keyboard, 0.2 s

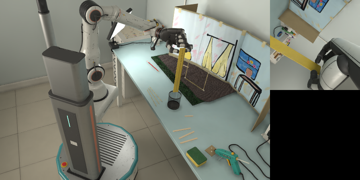R 270 684 1140, 13 0 -99, 99 -1 13, 13, tips 24 45 154, 24 94 156, 9 63 89, -14 61 80, -31 60 72. Camera 1838, 1 65 76, 100 -2 0

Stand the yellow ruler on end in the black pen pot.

> d5 f9 s1 x13
